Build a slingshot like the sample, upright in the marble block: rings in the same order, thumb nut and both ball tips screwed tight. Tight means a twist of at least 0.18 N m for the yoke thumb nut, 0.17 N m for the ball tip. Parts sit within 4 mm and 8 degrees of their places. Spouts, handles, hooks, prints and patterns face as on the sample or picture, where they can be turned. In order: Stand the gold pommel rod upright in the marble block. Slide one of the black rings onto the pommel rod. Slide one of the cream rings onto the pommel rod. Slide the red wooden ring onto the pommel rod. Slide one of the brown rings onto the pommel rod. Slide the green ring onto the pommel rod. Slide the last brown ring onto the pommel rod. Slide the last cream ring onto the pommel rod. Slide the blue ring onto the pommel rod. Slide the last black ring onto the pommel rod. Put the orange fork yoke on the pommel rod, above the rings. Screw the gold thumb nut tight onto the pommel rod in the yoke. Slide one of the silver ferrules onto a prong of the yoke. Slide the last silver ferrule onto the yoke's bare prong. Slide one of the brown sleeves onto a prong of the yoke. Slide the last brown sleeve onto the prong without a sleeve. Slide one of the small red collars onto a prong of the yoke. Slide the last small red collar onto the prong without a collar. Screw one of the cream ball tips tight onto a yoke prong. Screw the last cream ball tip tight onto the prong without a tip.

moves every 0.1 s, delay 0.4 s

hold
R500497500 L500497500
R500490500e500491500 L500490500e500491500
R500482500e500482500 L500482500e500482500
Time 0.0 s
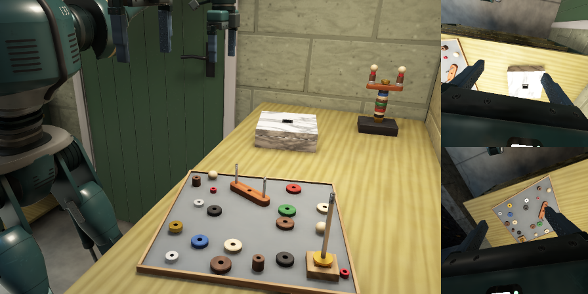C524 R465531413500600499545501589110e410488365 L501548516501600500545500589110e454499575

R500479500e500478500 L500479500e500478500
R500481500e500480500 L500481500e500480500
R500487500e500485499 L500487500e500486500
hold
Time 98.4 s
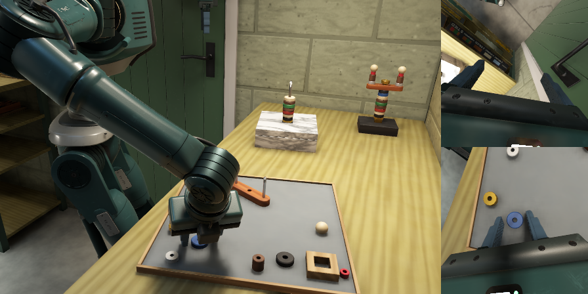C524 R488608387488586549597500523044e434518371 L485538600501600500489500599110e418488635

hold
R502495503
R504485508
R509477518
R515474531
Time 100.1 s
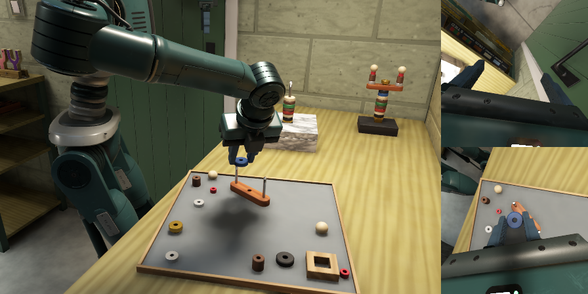C524 R510587429488587548597501523031e451518373 L485538600501600500489500599110e419488635

R524484547
R524484547
R523484547e535491530
R523485547e534489534
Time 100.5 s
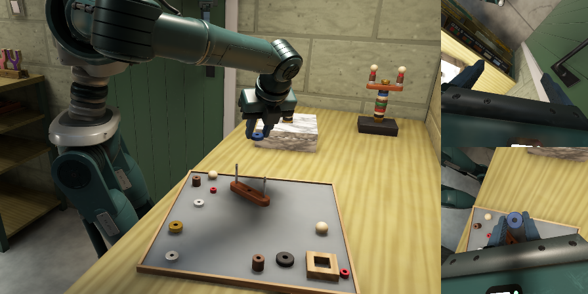C524 R520580449488587548597501523031e468515380 L485538600501600500489500599110e419488635

R524485546500500499500
R524485547
R523484547
R523485547
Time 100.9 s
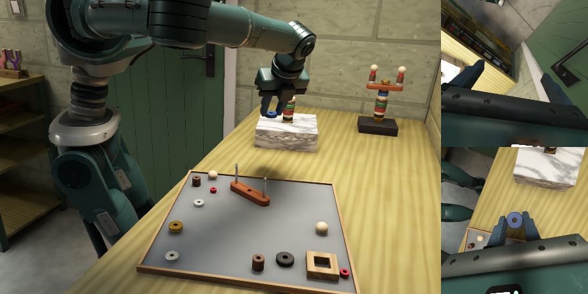C524 R531573470488587548597501523031e485512392 L486538600501600500489500599110e419487635

R523486546
R522488544
R518491536
R513496526
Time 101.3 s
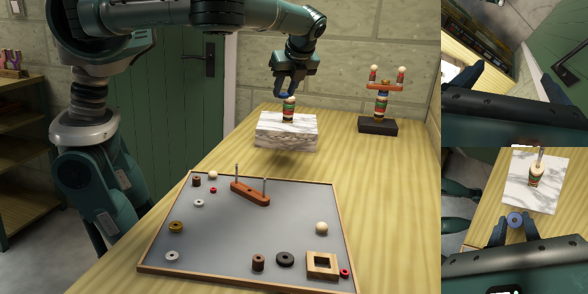C524 R541567490488587548597500523031e498509409 L485538600501600500489500599110e419488635

R507500515
R503500506
hold
hold
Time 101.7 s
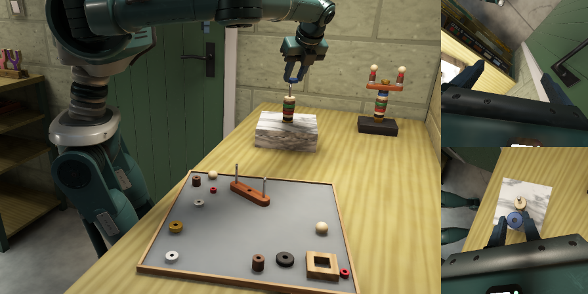C524 R551561508488587548597500523031e506508428 L486538600501600500489500599110e419488635

hold
hold
R498501507
R496502515e502497511
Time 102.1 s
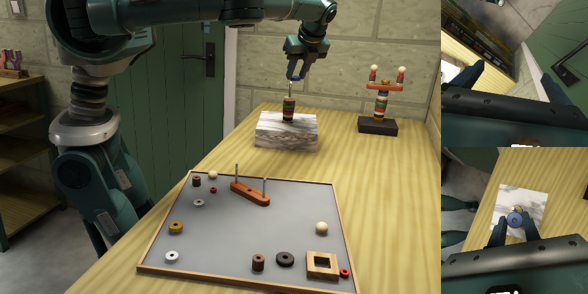C524 R553561512489587548597500523031e507508432 L485538600501600500489500599110e419488635

R496503515
R498503510
R499505505
R500507501
R500505500
